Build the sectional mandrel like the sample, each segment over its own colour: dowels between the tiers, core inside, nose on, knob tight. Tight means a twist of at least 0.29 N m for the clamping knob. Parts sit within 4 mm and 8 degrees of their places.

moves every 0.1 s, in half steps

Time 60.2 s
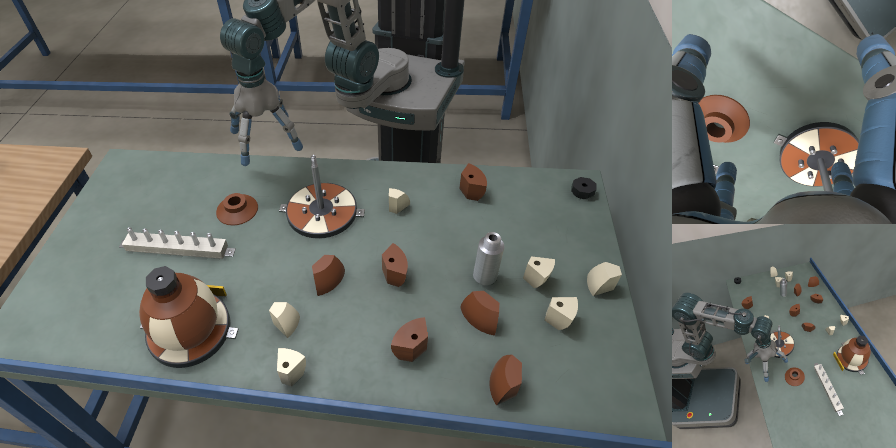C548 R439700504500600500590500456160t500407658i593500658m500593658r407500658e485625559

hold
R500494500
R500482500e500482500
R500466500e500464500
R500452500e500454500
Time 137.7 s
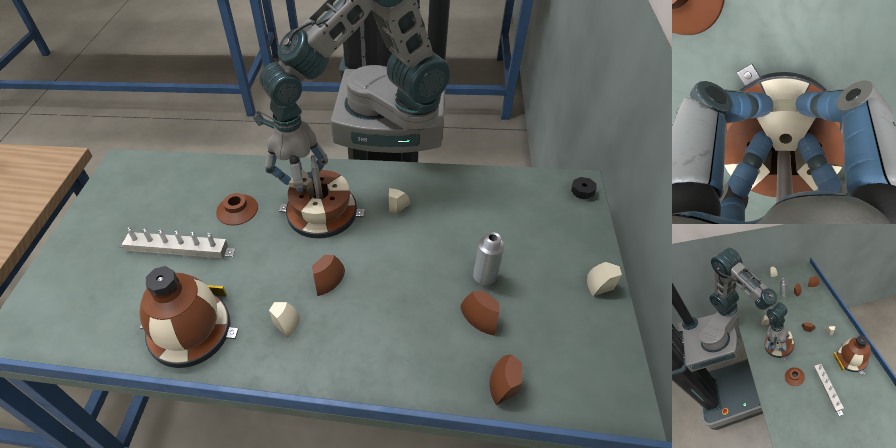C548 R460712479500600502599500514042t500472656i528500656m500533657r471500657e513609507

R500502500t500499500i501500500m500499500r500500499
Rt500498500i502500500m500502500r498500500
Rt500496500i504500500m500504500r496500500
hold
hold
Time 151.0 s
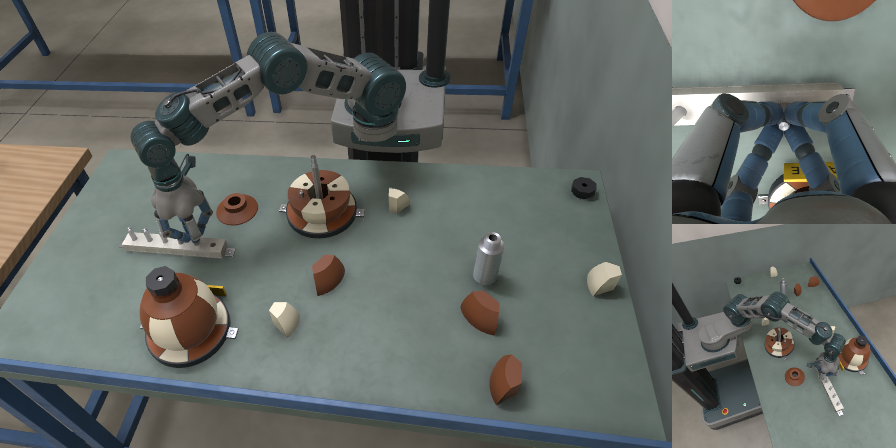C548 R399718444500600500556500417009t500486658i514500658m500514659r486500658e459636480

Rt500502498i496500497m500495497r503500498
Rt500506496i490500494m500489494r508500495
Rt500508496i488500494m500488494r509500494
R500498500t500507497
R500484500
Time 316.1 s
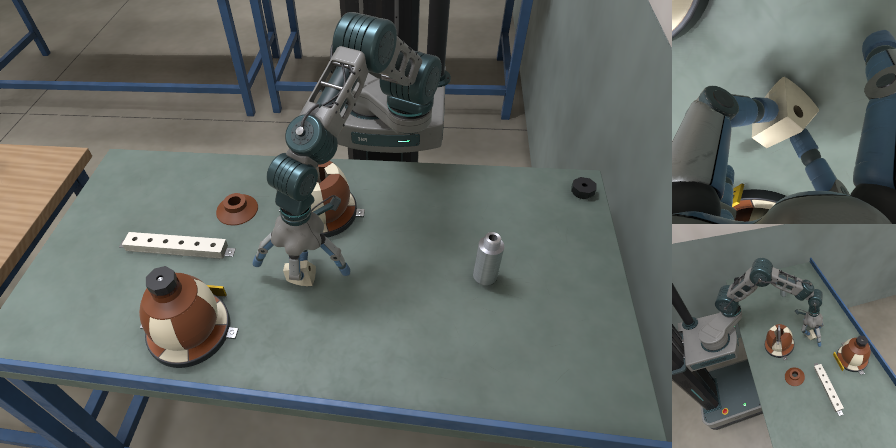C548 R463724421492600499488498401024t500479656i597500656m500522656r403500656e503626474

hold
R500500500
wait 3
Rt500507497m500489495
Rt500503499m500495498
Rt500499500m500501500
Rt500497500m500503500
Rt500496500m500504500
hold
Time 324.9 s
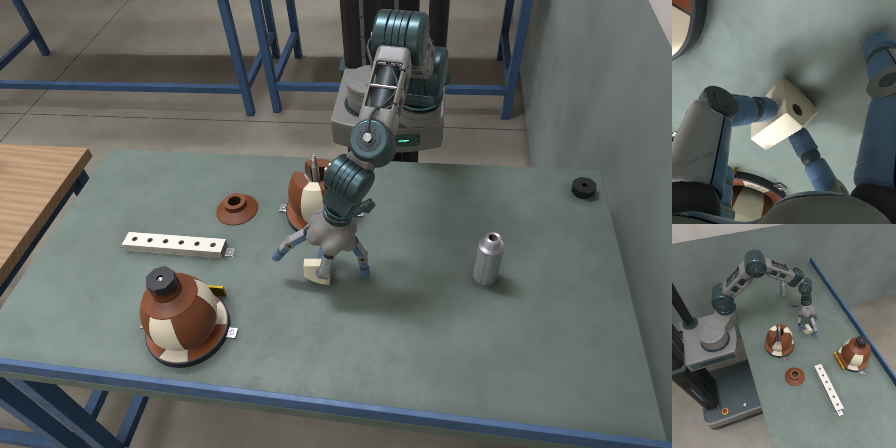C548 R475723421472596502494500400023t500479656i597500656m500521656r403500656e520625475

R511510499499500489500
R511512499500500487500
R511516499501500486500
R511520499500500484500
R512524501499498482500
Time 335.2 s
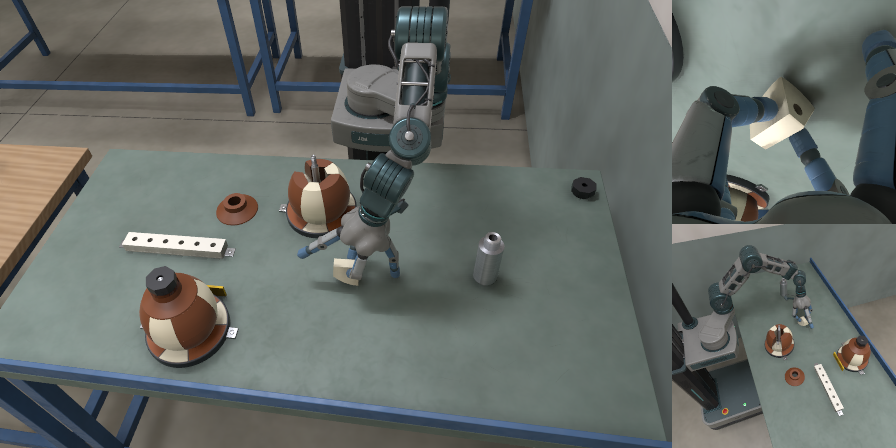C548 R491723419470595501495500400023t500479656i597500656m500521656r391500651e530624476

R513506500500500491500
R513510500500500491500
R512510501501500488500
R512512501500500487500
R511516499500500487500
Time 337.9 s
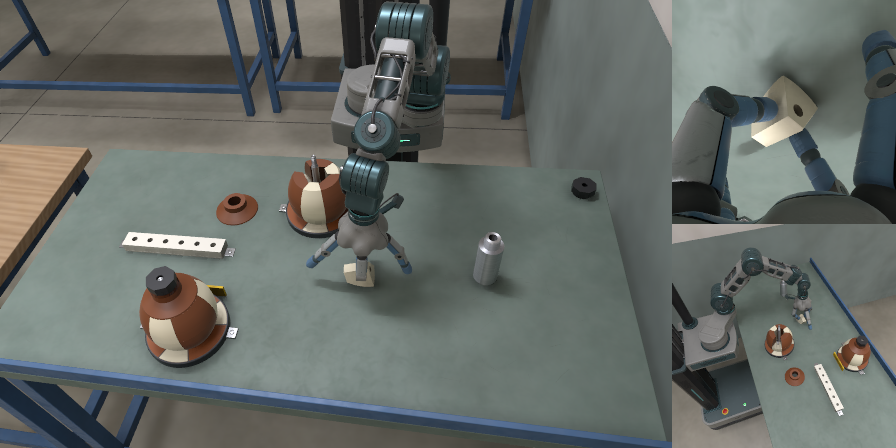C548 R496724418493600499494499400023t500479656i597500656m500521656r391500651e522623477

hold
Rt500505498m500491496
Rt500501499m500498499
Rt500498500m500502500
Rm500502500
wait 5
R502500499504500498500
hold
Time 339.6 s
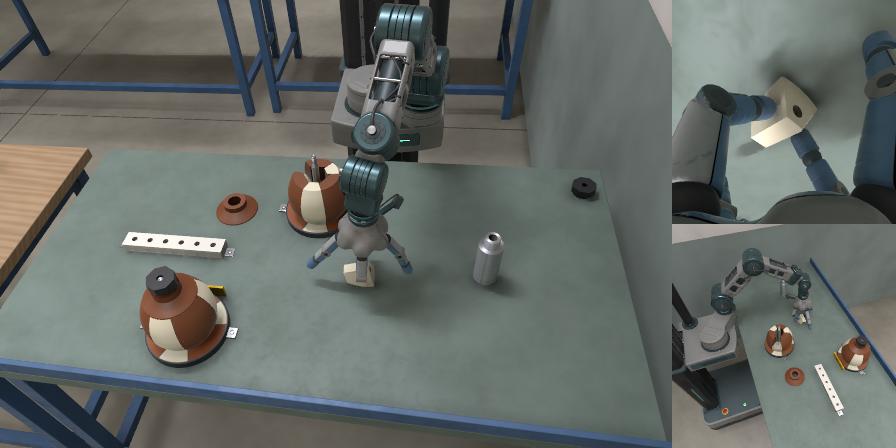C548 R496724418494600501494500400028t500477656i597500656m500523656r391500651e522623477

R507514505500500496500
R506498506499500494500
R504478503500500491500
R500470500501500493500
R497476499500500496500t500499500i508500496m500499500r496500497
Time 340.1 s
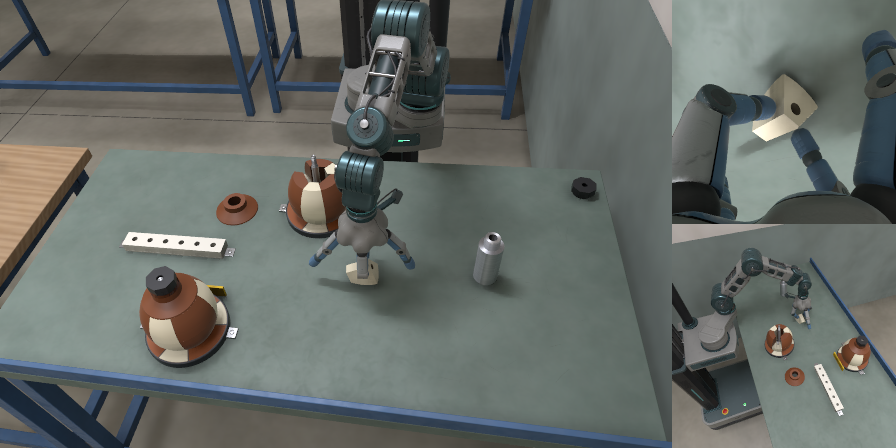C548 R497721419499600500494500400028t500476656i597500656m500524656r391500651e520622478

R500488500t500498501i515500491m500501501r493500495
R500496500499500498500i515500491m500502501
Rt500498501i514500490r494500495
Ri512500492m500502500r494500495
R500498500i509500493r493500494
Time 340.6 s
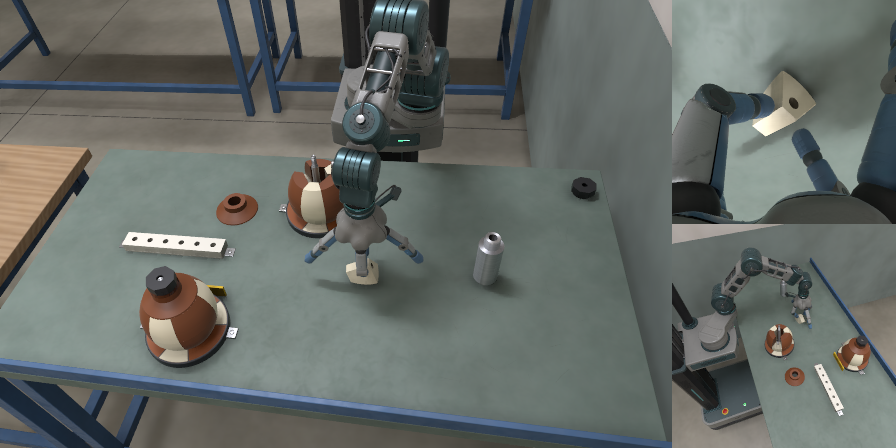C548 R497720419500600500494500400032t500474657i616500644m500525657r383500644e520621479

R500490500500500496500i507500494m500501500r493500494
R497482499500500491500i504500496
R494480501499500485500
R494480501499500478500t500497500m500503500
R494486501499500473500i501500499
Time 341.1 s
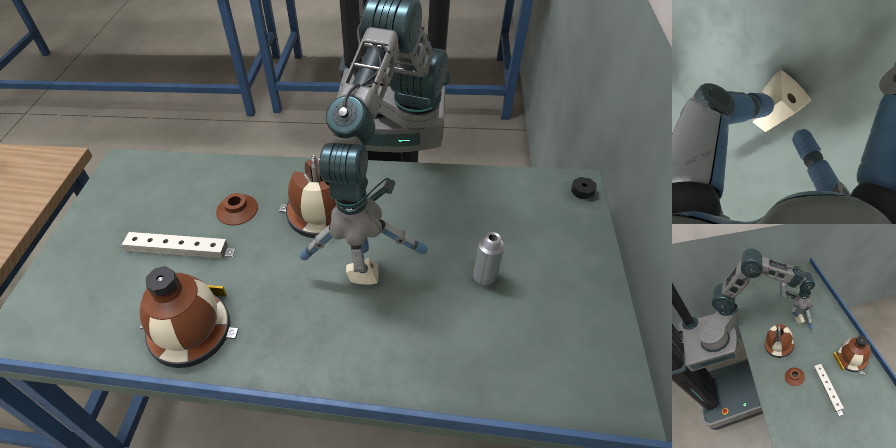C548 R497716419510599499494500400034t500473657i623500639m500526657r376500639e515620479

R492492502499498473500
R495498503499498478500
R496502502499500485500
hold
hold
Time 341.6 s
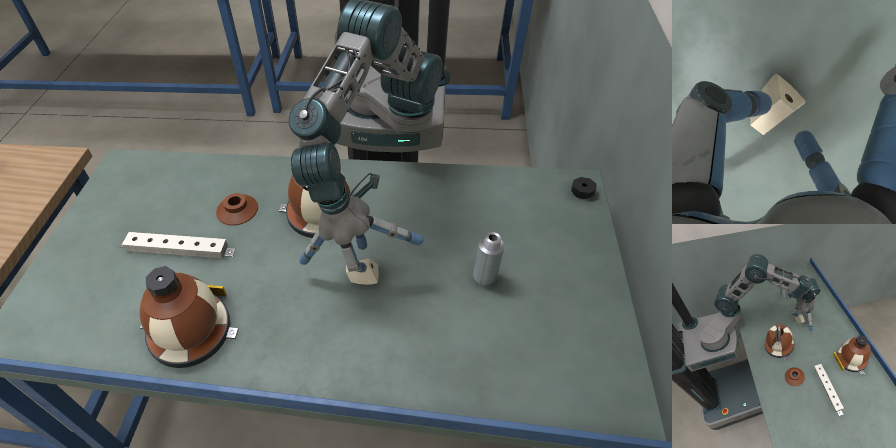C548 R496715419526597498494500400039t500471657i624500638m500529657r376500638e506621478

hold
hold
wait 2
R501510502
R501520502502500499500
R502532499
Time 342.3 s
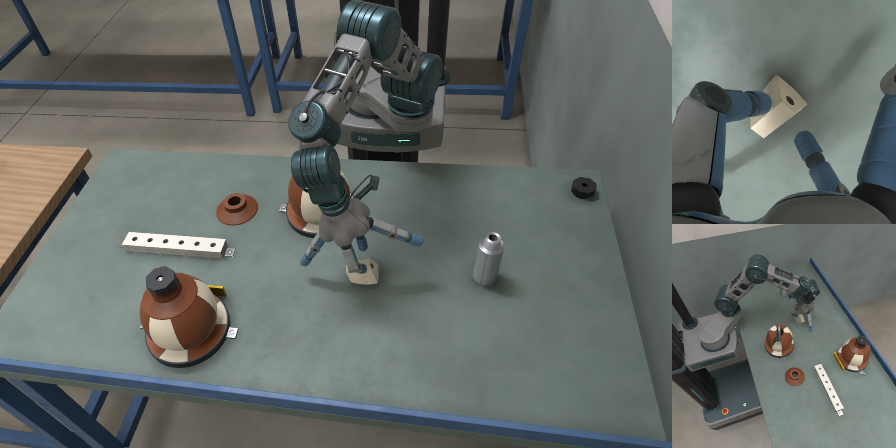C548 R496717419526596499495500400039t500471657i624500638m500529657r376500638e505622477

R502536499500502500500
R503532501
R501524502
hold
hold
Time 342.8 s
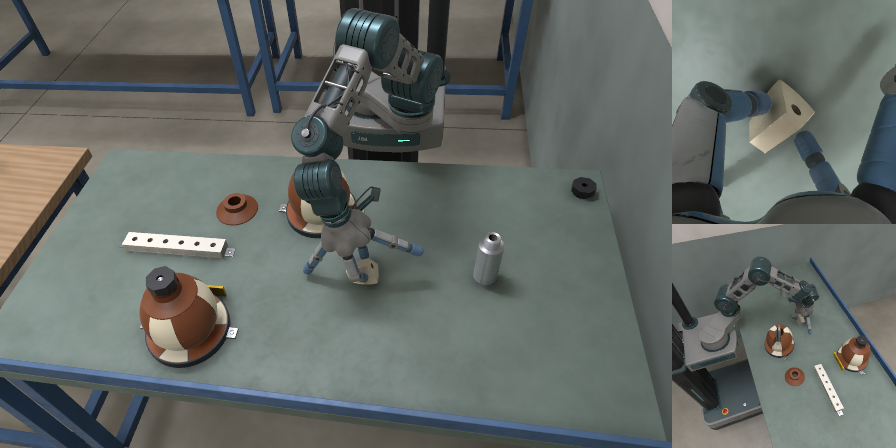C548 R496724419526596499494500400039t500471657i624500638m500529657r376500638e505625475

R500500500
Rt500511500m500489500
hold
Rt500502499m500498499
Rt500502497i499500501m500494496r501500501
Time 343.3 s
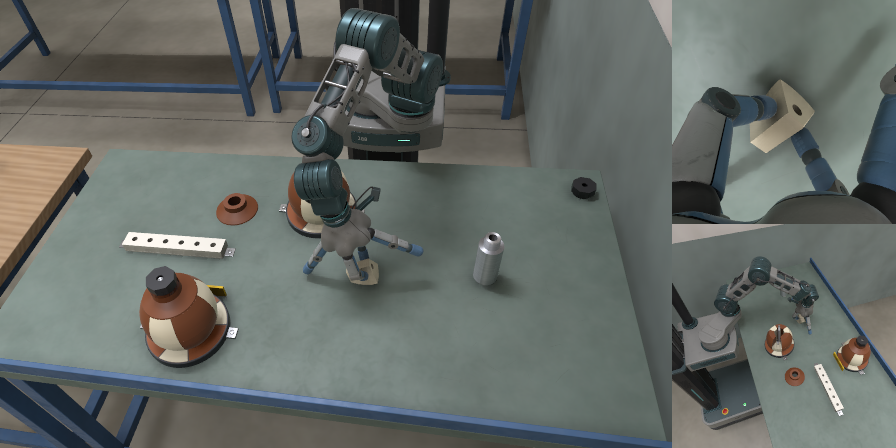C548 R496724419526596498494500400029t500477658i624500638m500524658r376500638e505625475

Rt500506495i495500504m500488493r505500504
Rt500509496i493500506m500486494r507500506
Ri493500506m500488495r507500506
Ri493500505r507500505
Ri493500505r507500505
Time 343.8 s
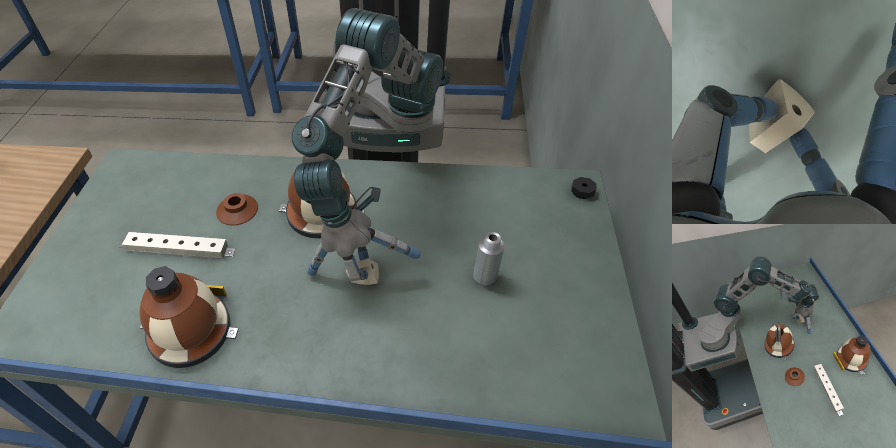C548 R496724419526596499494500400024t500478656i615500646m500522656r385500646e505625475

Ri493500505r507500505
Ri493500505r507500505
Ri493500505r507500505
Ri493500504r506500504
R504496500500500509500i496500502r503500502
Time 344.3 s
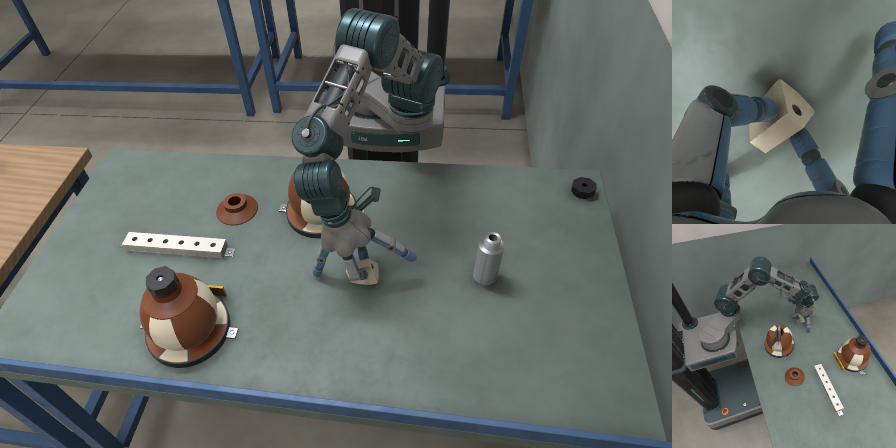C548 R496724419526597499494500400024t500478656i605500653m500522656r395500653e505625475

R513492500503500526500r500500499
R522490499504500541500i497500501r499500499
R524492498504500546500i496500502m500488494r501500500
R522492499502500546500i495500502r505500502
R522494499502500546500e587506505
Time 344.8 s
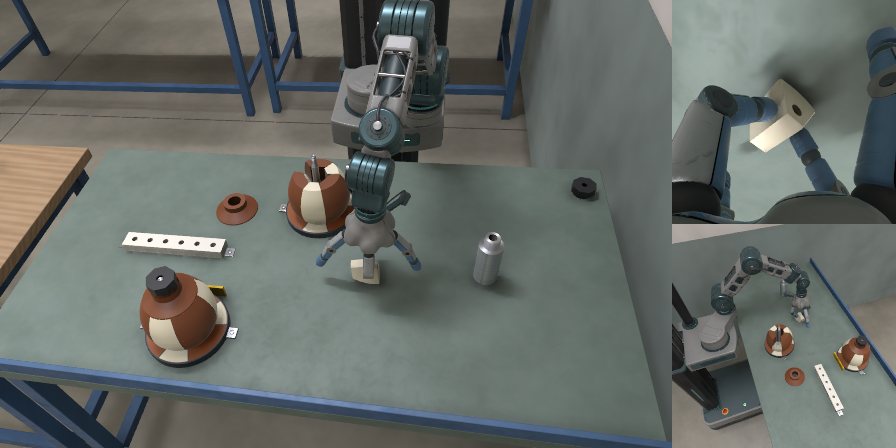C548 R500723419491600501493500400024t500478656i599500655m500522656r398500653e523622478

R525494500502500546500i497500501r505500503e583516498
R527496499503500544500r504500502
R521498498504500532500
R520502498502500512500
R516504500
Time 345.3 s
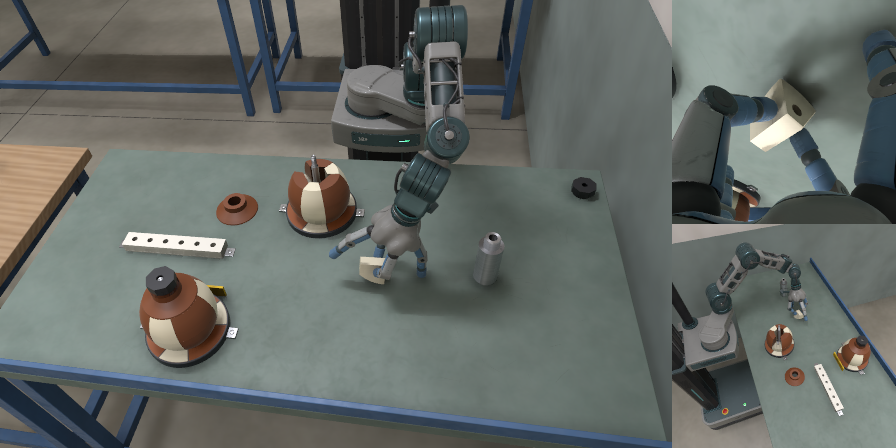C548 R505722419467594503493501400024t500478656i597500656m500522656r403500656e538625476

R516502500499500498500
R518502499
R516502500500500496500
R515504499501500493500
R513504500500500491500
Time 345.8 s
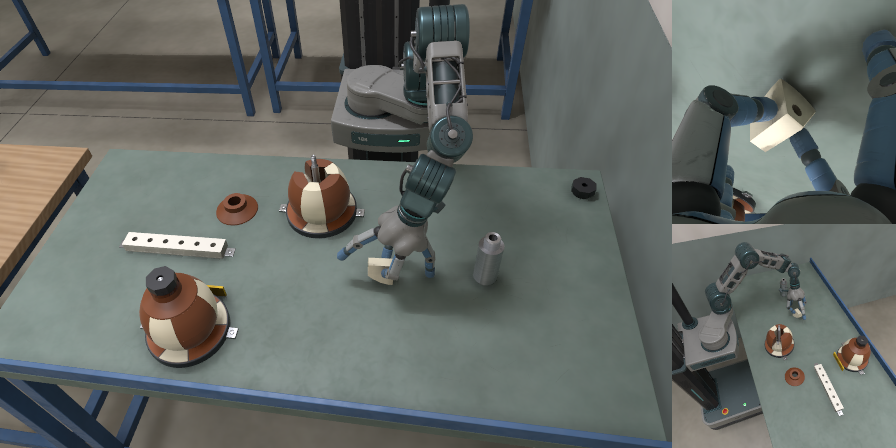C548 R510723418470595503493501400024t500478656i597500656m500522656r403500656e539625477

R513506500500500491500
R513508500499500489500
R512512498500500487500
R511514499500500487500
R509516500500500487500
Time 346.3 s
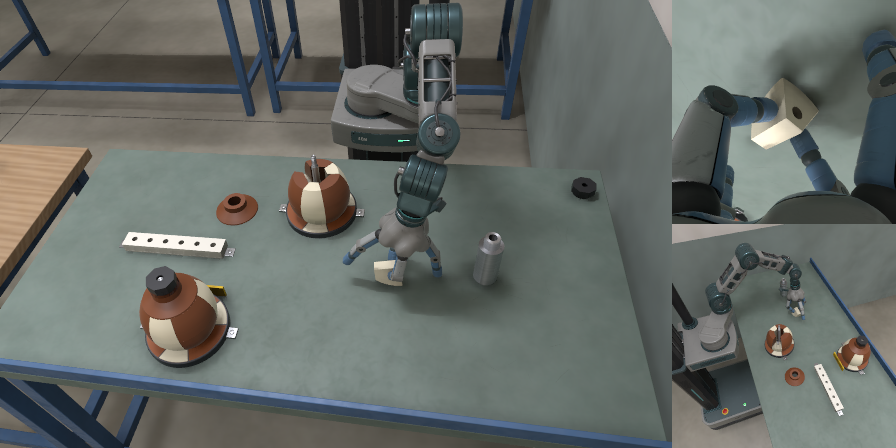C548 R513724418480598502493500400024t500479655i597500656m500522656r403500656e536625477

R510520501499498485500
R510526501499498482500t500505498m500487494
R512532501501498481500t500506498m500487495
R512532501501500486500
R510532501
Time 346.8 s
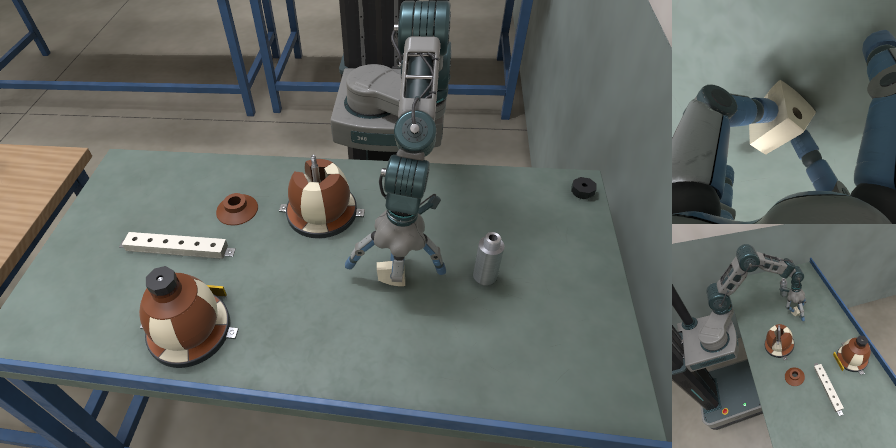C548 R514725418493600500493499400024t500479654i597500656m500522655r403500656e532624478

R510532501503498496500
hold
hold
R501502497500500500500
hold
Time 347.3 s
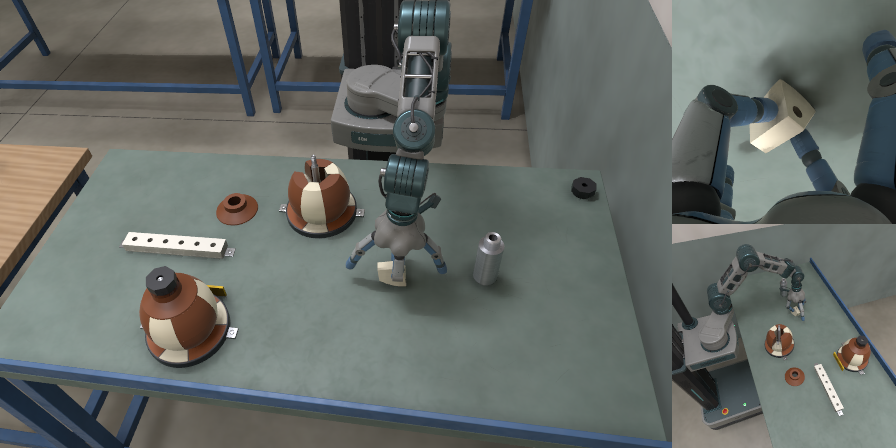C548 R514724417493600500493499400025t500479655i597500656m500522656r403500656e531623478

hold
R500506500
R499506498
hold
hold
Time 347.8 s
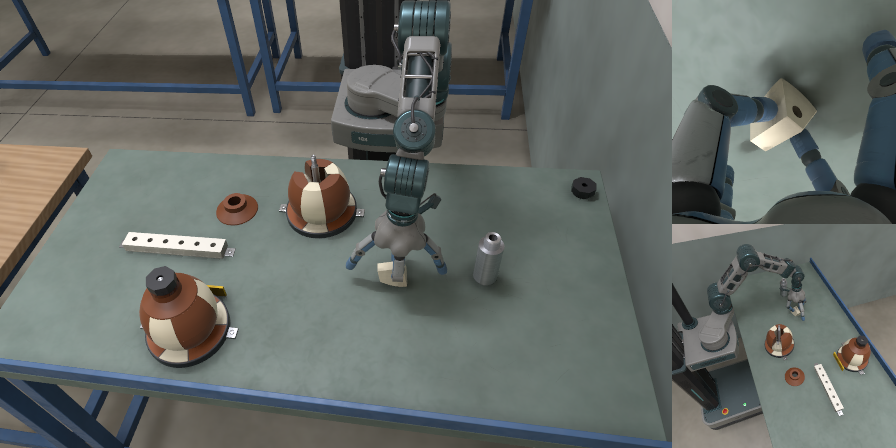C548 R514724417493600500493499400025t500479656i597500656m500522656r403500656e531623478

R500500500
hold
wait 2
R500500500
hold
hold
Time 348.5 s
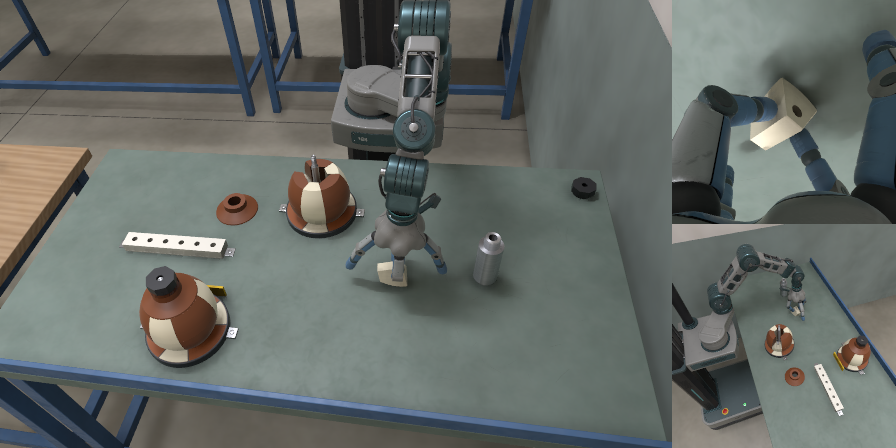C548 R514724417493600500493499400025t500478656i597500656m500522656r403500656e531623479

hold
Rt500507497m500491496
Rt500503499m500496499
Rt500499500m500501500
Rt500497500m500503500
Rt500497500
hold
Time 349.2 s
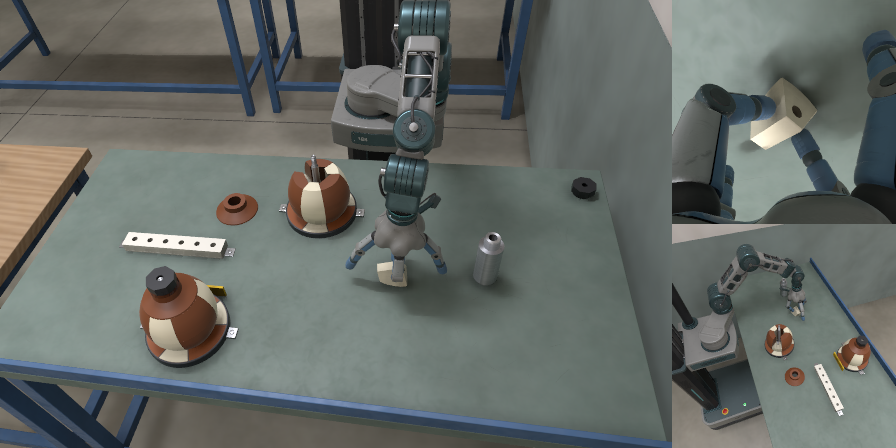C548 R514724417493600500493499400030t500476656i597500656m500525656r403500656e531623479

Ri502500499m500501500r498500499
Rt500499500
hold
hold
Ri508500496m500501500r493500496
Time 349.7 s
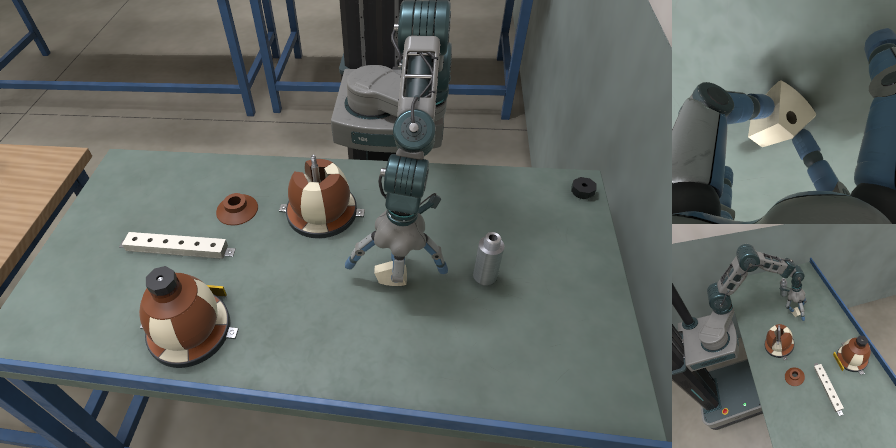C548 R514724417493600500493499400032t500474656i599500655m500525656r401500655e531623479

R501504502501500497500t500498501i513500493m500502501r484500491
R505512504502500495500i515500491m500503501r482500489
R505506504502500495500t500498501i514500491r484500489
R502484504501498493500i511500492
R499468503501500493500
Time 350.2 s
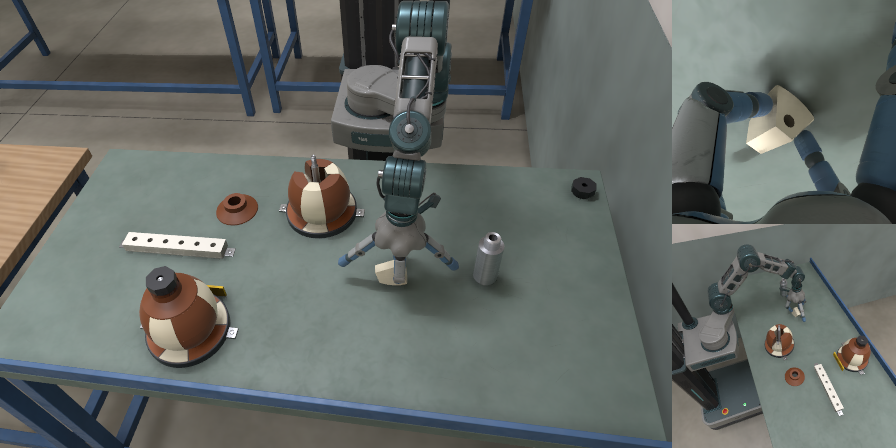C548 R515724418497600501494500400037t500472657i618500644m500528657r381500643e530623479

R497470499501500493500i504500497r498500498
R499482498502500495500t500499500i503500497r497500498
Ri503500497r497500497
R500498500
Ri502500498
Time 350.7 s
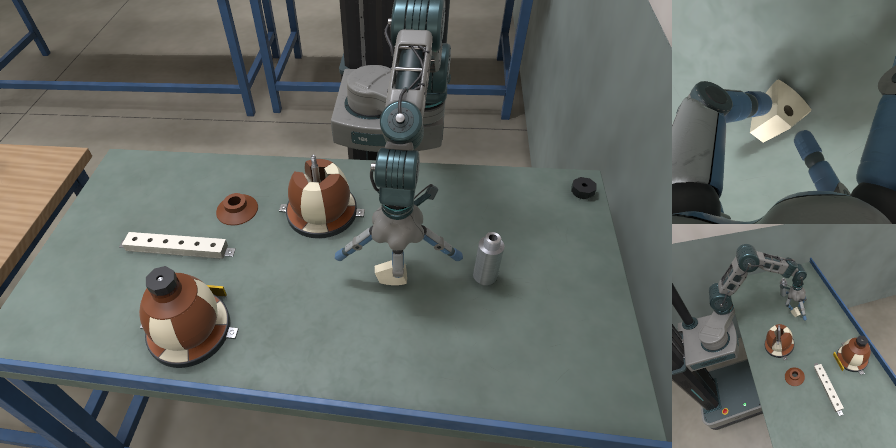C548 R515720418501600501494501400038t500471657i623500639m500528657r377500639e528621480

R500500500r499500499
R498500501500500496500
R497502499498498488500
R493506499498498479500
R491510500497498474500
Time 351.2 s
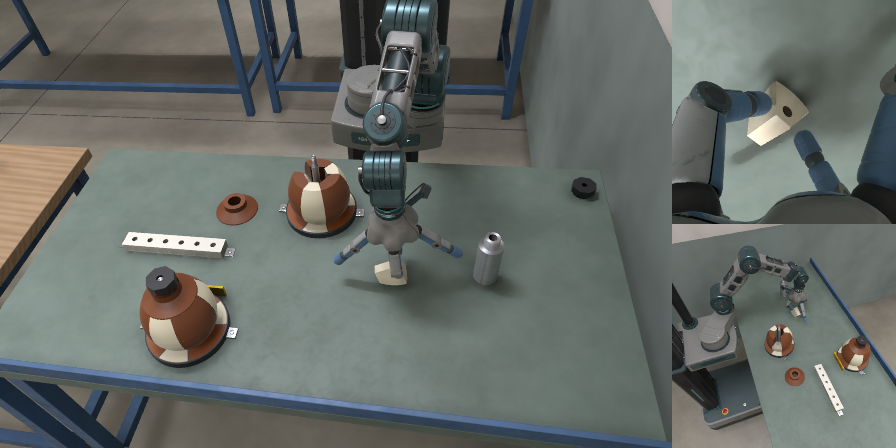C548 R515720418511599500495501400038t500471657i624500638m500528657r376500638e524621479

R491510500497498470500
R493510499497498470500
R494508501499498473500
R496506502499498478500
R500504500499498485500
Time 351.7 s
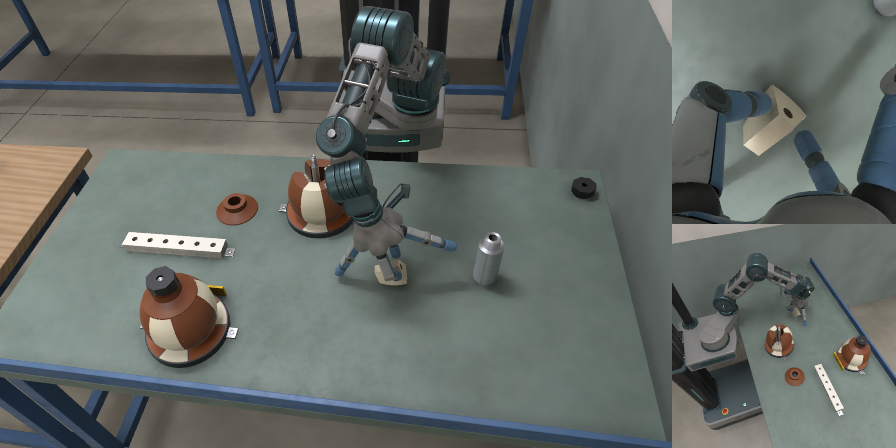C548 R514722418533594499497500400038t500471657i624500638m500528657r376500638e512624476

R500502500
hold
hold
Rt500511500m500490500
Rt500502500m500496499
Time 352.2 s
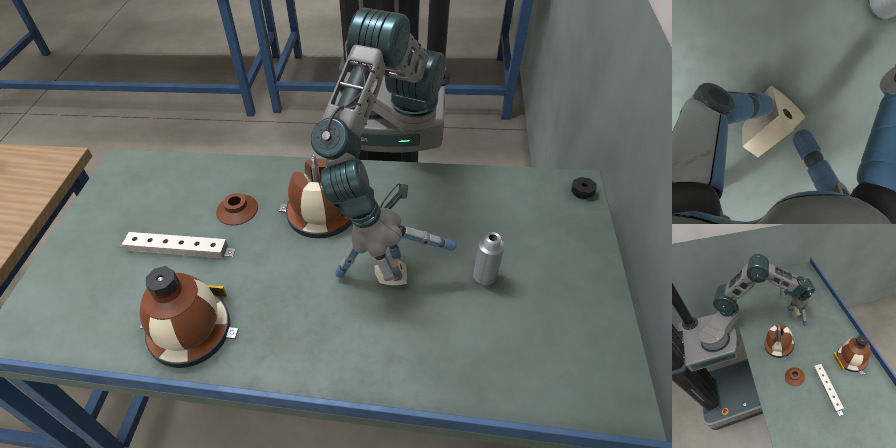C548 R514722418534594499497500400029t500476657i624500638m500524658r376500638e510624475

Rt500503500m500496500
Rt500505500m500495500
Rt500505499m500495499
Rt500506497i497500503m500492496r503500503
Rt500506496i493500506m500489494r507500506
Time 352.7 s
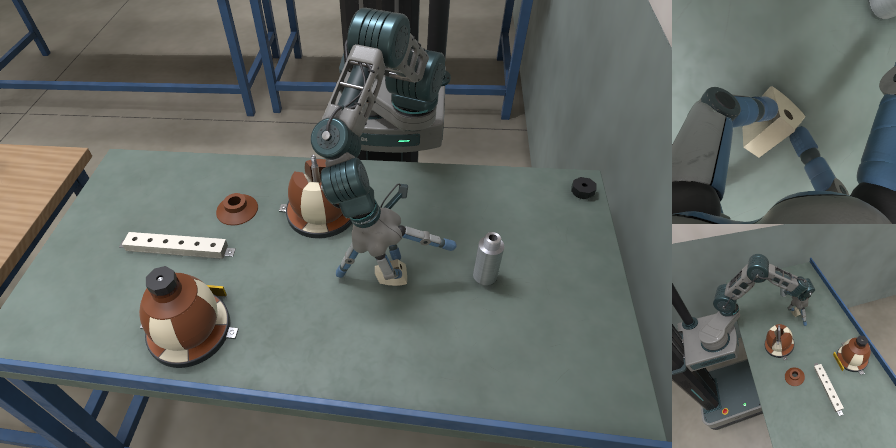C548 R514722418534594499497500400024t500479657i623500639m500521657r377500640e510624475

Rt500507497i493500506m500488495r507500506
Ri493500506m500489496r507500506
Ri493500505r507500505
Ri493500505r507500505
Ri493500505m500489495r507500505
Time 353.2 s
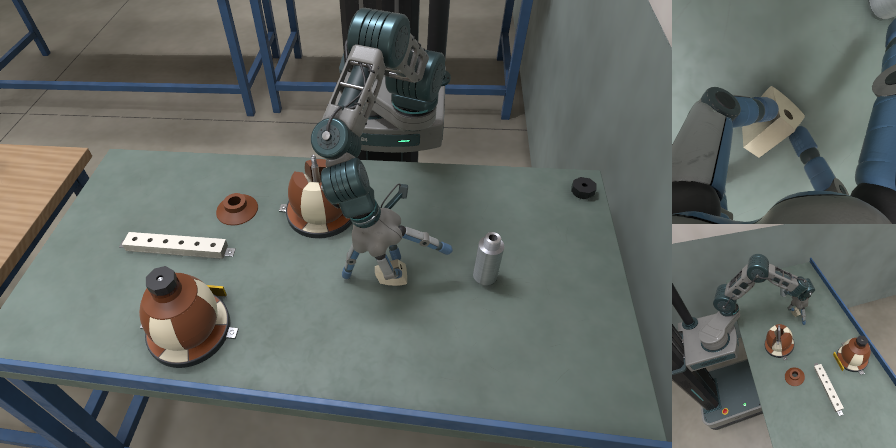C548 R514722418534594499497500400023t500479657i612500648m500521657r388500648e510624475

Ri493500505r507500505
R498500501500500509500i493500504r506500504
R498496501502500524500i497500502r502500501
R498496501501500536500
R496496500501500540500i499500501r500500499
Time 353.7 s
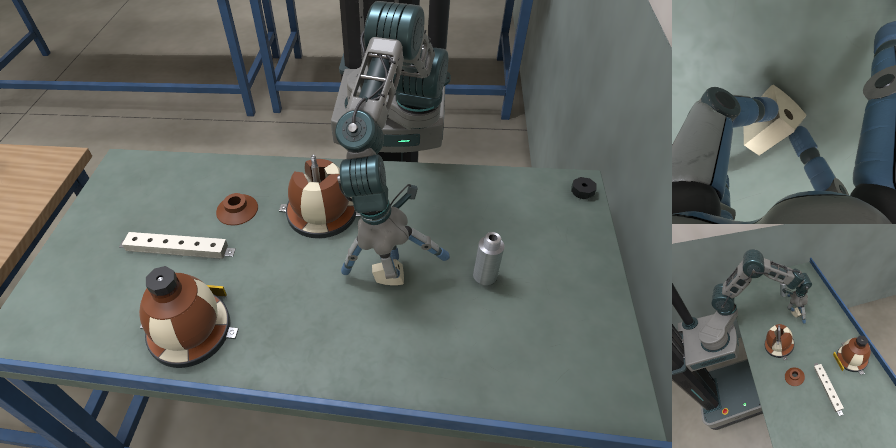C548 R513722418517599499497500400023t500479657i606500652m500521657r394500652e517623477

R488496499501500540500i499500500r503500501
R486498499502500542500i501500499r505500502
R487498500500500543500i504500497r507500504
R489498501500500543500
R494500501500500543500
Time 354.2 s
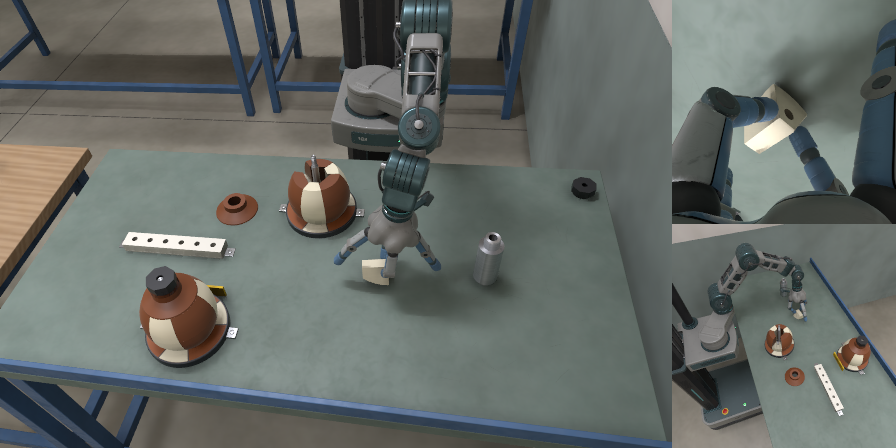C548 R508722418481598500497500400023t500479657i608500651m500521657r401500655e532622479

R499504498502500542500e560524488
R504504500501500531500
R509504500
R512508501501500502500
R520510498502500495500
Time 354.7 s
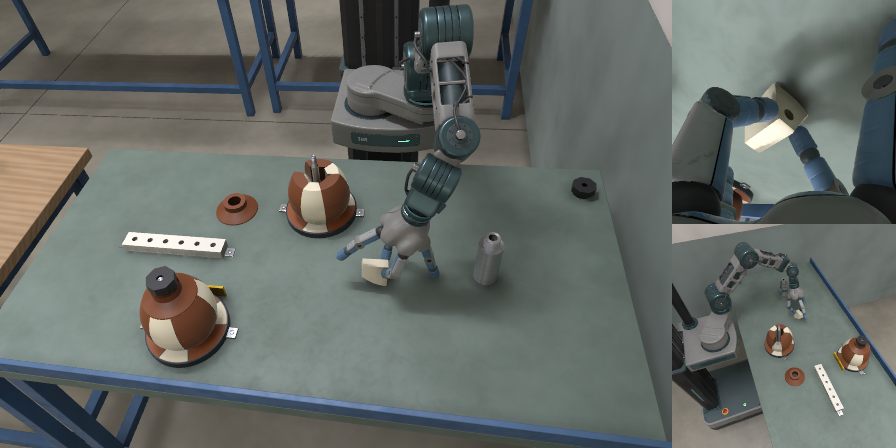C548 R510723418466594501497500400022t500479657i609500650m500521657r402500656e541626477

R525512500501500493500
R523514501500500491500
R519516501501500488500
R516516500501500486500
R513516500501500486500
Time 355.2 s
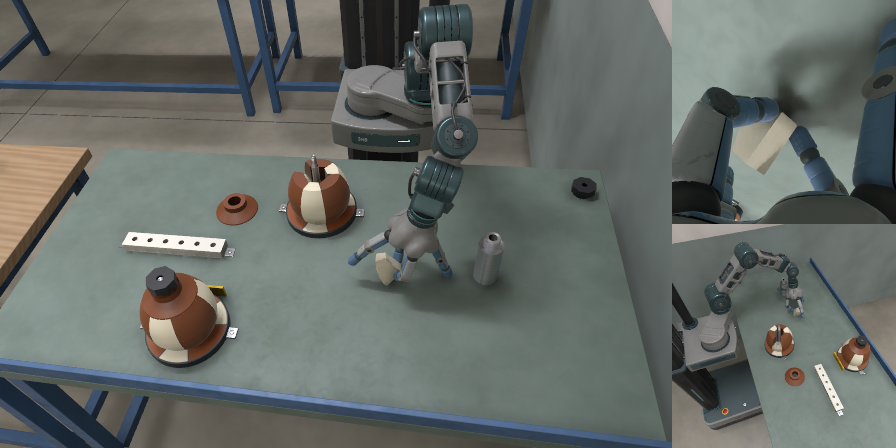C548 R516725418475597501497500400022t500480657i609500650m500520657r402500656e540626477

R509514500499500485500
R507514501499500485500
R504512500499500485500t500504498m500491495
R504510498500500487500t500504499m500492496
R502508499500500487500t500503499i501500499m500493497r499500499
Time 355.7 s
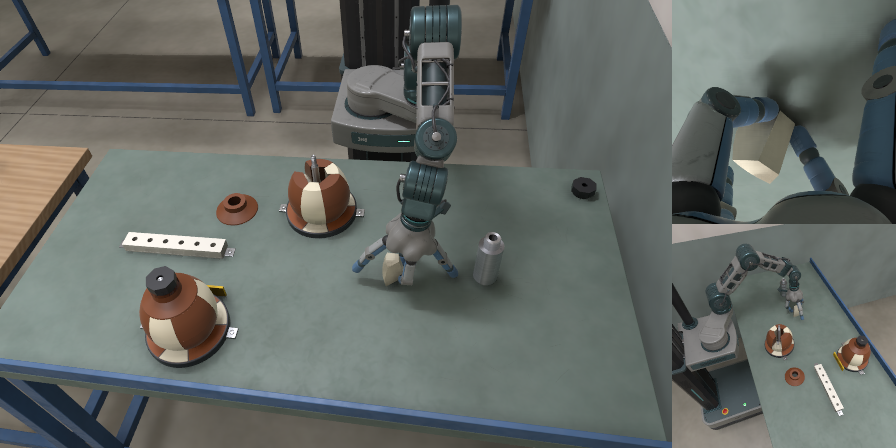C548 R518729418487599501497500400021t500479657i609500650m500519656r402500656e536625477

R503506501499500489500t500503499i503500498m500496498r497500498
Rt500502499i504500497m500497499r494500496
Ri502500498r492500496
Ri503500497r492500496
Rr494500497
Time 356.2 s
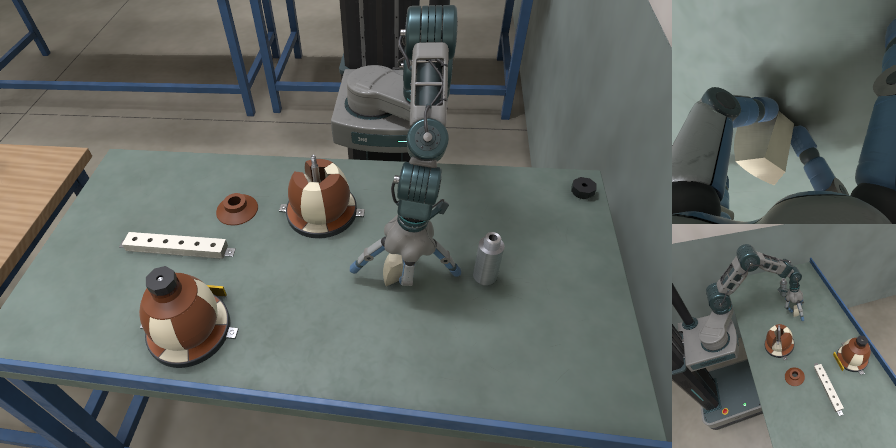C548 R518729418491600500497500400022t500479657i613500647m500520657r393500651e534625477

Rt500501500i501500499m500498499r500500499
Rt500500501i497500502m500499500r504500502
Rt500498500i496500503m500502500
Rt500496499m500505500
Rt500489499i502500499m500512500r496500498
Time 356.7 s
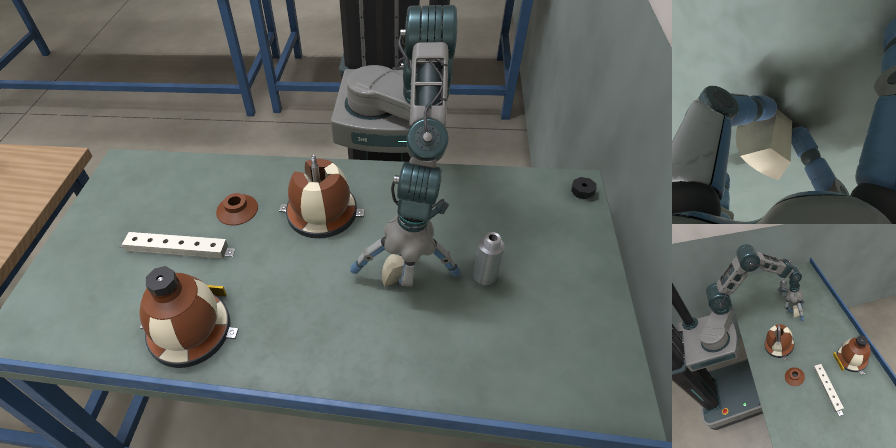C548 R518729418491600500497500400028t500476657i610500649m500523657r395500652e534625477

Rt500489500i508500495m500512500r488500492
Ri510500492r486500490
Ri509500492m500505501r487500490
Ri506500494r491500493
Rt500499500r494500495
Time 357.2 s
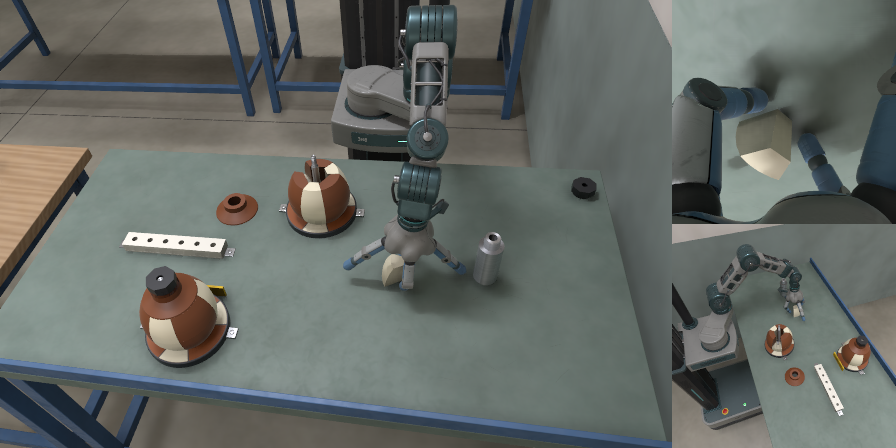C548 R518729418491600500497500400049t500466657i622500640m500534658r378500640e534625477

Ri502500498
hold
Ri501500499r499500499
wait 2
R493494499502498495500
R484488500501498488500
R475482500500498484500
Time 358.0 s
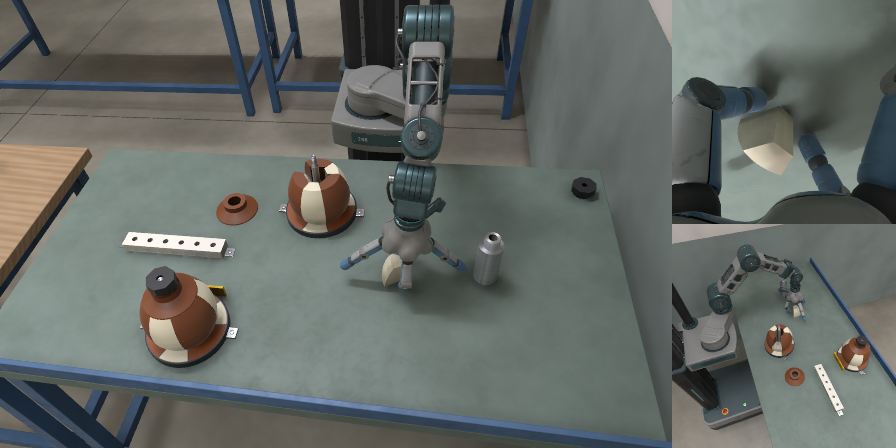C548 R517728418494600500498500400050t500466657i624500638m500534658r376500638e532624478

R474478503501498481500
R478474501500498484500
R484470500500498487500
R491472500
R496480500
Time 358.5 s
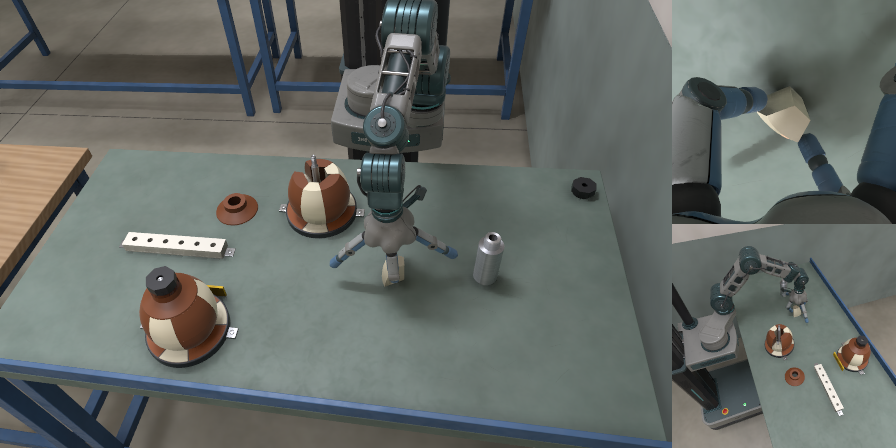C548 R512721418506600500499500400050t500466657i624500638m500534658r376500638e524622479

R500488500
hold
hold
Rt500504500m500494499
hold
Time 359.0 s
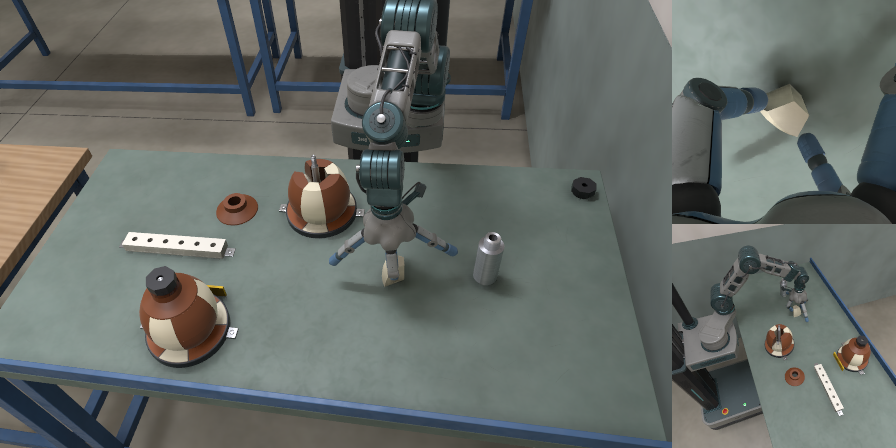C548 R512720418507600500499500400046t500467657i624500638m500532657r376500638e524621480

Rt500504500m500494500
Rt500504500m500495500
Rt500504500m500496500
Rt500501500m500499500
Rt500503498i499500501m500494497r502500502
Rt500506497i496500504m500488495r506500505
Rt500508497i493500506m500486494r507500506
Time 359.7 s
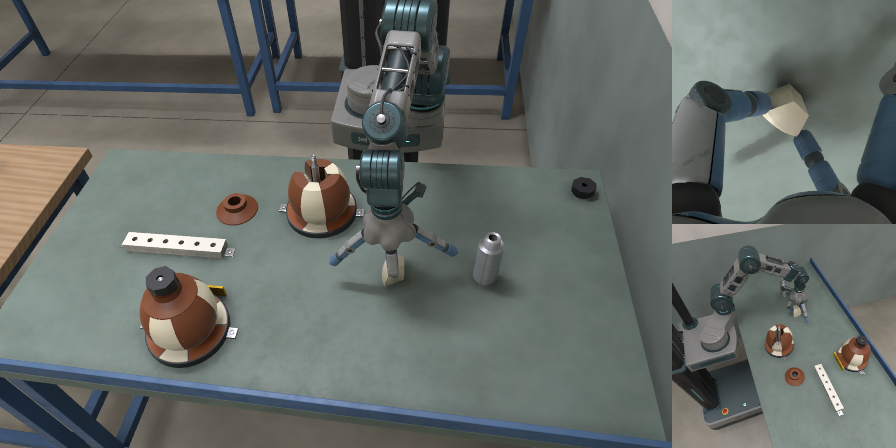C548 R512720418507600500499500400037t500471657i623500639m500527657r378500640e524621480

Rt500508497i493500506r507500505
Rt500509497i493500506m500487495r507500505
Ri493500505r507500505
Ri494500505m500486494r507500505
R500498500i495500504m500485494r507500505
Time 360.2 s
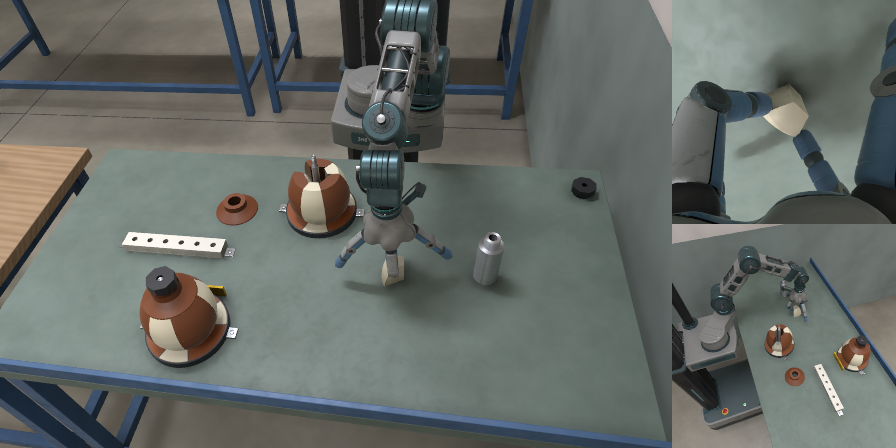C548 R512720418507600500499500400036t500472657i612500648m500527657r389500648e524621479

R500488500i494500504r507500504
R496474500i498500501r507500504
R486458503500504500500r508500504
R473444508500510500500i498500501m500486494r507500504
R454436516500514500500i496500503r506500503
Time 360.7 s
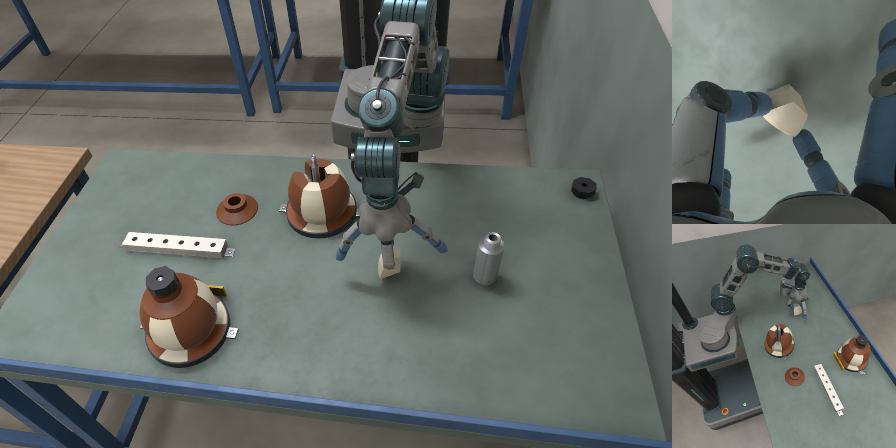C548 R510712419507600500496500400036t500472657i608500651m500526657r399500654e524618483

R438432524502518499500
R426434535502520499500e480486531
R419436544500522500500i502500498e480484534
R419442553500524500500i505500497
R419448557502524499500
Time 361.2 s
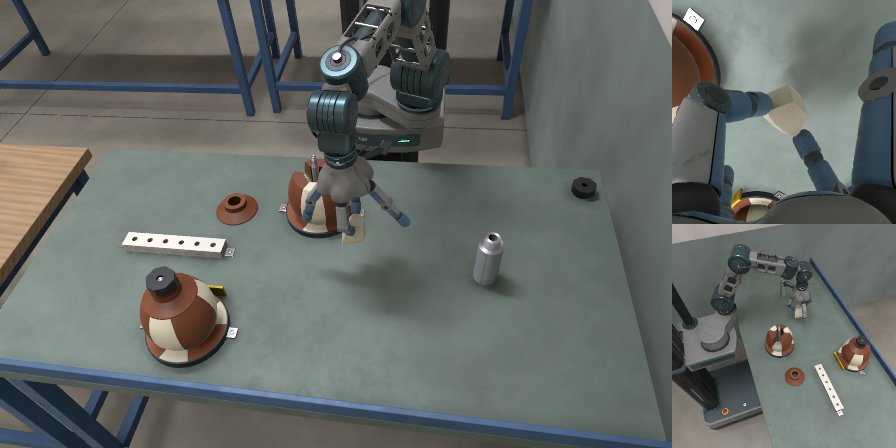C548 R490694429507600498477500403036t500472657i607500652m500526657r402500656e518613492

R421456565502524499500
R426460574500524500500
R430466581500524500500
R435472585502524499500
R440478591503524501500
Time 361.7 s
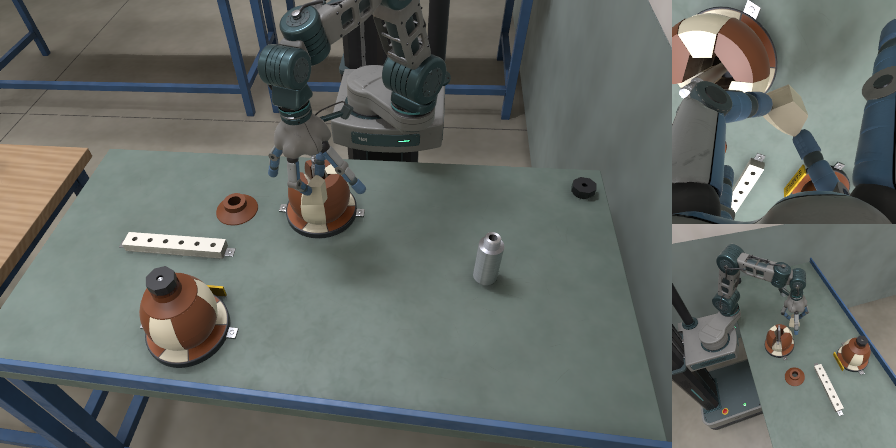C548 R471684449507600497456500410036t500472657i609500650m500526657r402500656e515608502

R448482596503524501500
R457490598502522499500
R465496591500520500500
R475500580501514502500
R485504565503510501500
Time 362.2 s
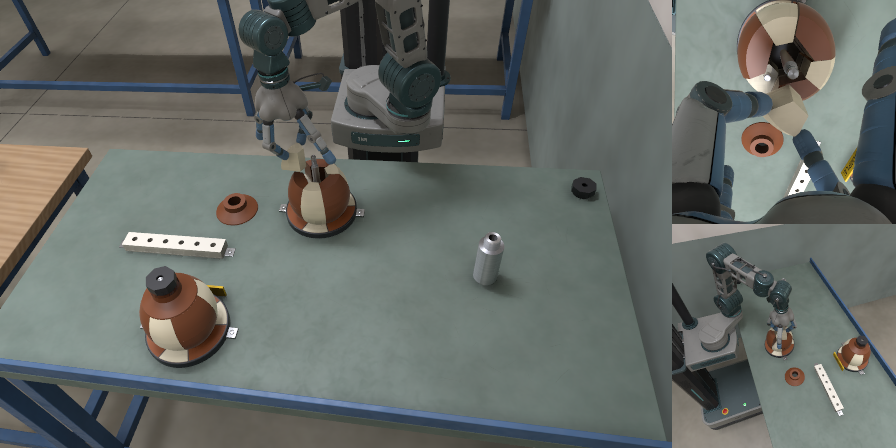C548 R460682473506600495440499420036t500472657i609500650m500526657r402500656e519606510

R492508545
R495512525
R499518510
R503524501
R505532497
